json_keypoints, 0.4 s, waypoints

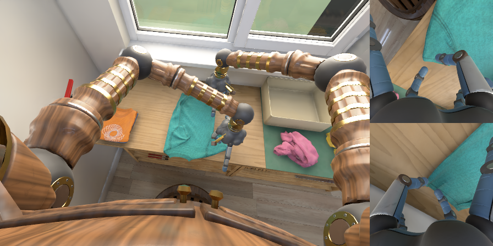R 738 -73 894, 0 0 -100, 1 100 0, 30, tips 0 -25 179, 146 0 158, 0 25 179, -146 0 157. L 448 -149 896, 0 1 -100, 1 100 1, 35, tips 0 27 178, 146 0 157, 0 -28 179, -144 0 160. Base. Camera 103 8 1704, 46 7 -88, 15 -99 0
{"right": {"points": [738.0, -73.3, 1013.8, 737.8, -98.0, 893.8, 738.2, -47.9, 893.9], "thumb": [0.0, -24.7, 178.9], "index": [145.6, 0.3, 157.8], "middle": [-0.1, 24.9, 179.2], "ring": [-145.8, 0.0, 157.4]}, "left": {"points": [447.9, -150.7, 1016.2, 447.8, -121.8, 896.5, 447.5, -177.1, 896.0], "thumb": [0.0, 27.4, 178.4], "index": [146.0, -0.1, 157.4], "middle": [-0.2, -27.5, 178.7], "ring": [-143.8, 0.1, 159.6]}, "base": [0.0, 0.0, 0.000]}

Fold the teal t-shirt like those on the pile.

{"right": {"points": [739.3, -82.2, 1010.9, 739.1, -107.4, 890.9, 739.5, -57.1, 890.9], "thumb": [0.0, -24.9, 178.7], "middle": [-0.1, 25.4, 178.7]}, "left": {"points": [446.8, -161.3, 1011.7, 447.2, -133.3, 891.8, 446.8, -188.3, 891.6], "index": [145.6, -0.1, 157.9], "middle": [-0.2, -27.7, 178.7], "ring": [-146.9, 0.1, 156.5]}}
